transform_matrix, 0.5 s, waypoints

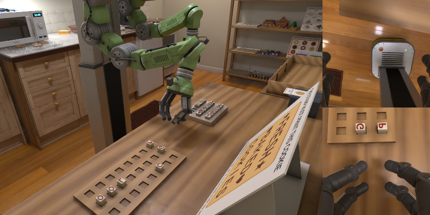R 472 -335 76, -8 -46 -89, -99 16 1, 24, tips 18 -20 147, 18 20 147, -18 20 146, -18 -20 147. L 343 181 127, 0 0 -100, 0 -100 0, 126, tips 18 74 147, 18 -74 147, -18 -74 147, -18 74 147. Base. Camera 773 -978 486, -42 78 -46, 89 46 -2
right matrix: -0.143 -0.986 -0.082 0.472 -0.874 0.165 -0.457 -0.335 0.465 0.007 -0.886 0.076; gripper: 0.024; thumb: 0.018 -0.020 0.147; index: 0.018 0.020 0.147; middle: -0.018 0.020 0.146; ring: -0.018 -0.020 0.147
left matrix: 1.000 0.000 -0.002 0.343 0.000 -1.000 -0.001 0.181 -0.002 0.001 -1.000 0.127; gripper: 0.126; thumb: 0.018 0.074 0.147; index: 0.018 -0.074 0.147; middle: -0.018 -0.074 0.147; ring: -0.018 0.074 0.147
base: 0.000 0.000 0.000

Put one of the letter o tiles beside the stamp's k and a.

right matrix: -0.143 -0.986 -0.080 0.459 -0.870 0.164 -0.464 -0.529 0.471 0.003 -0.882 0.076; middle: -0.018 0.020 0.147
left matrix: 1.000 0.000 -0.001 0.343 0.000 -1.000 0.001 0.181 -0.001 -0.001 -1.000 0.127
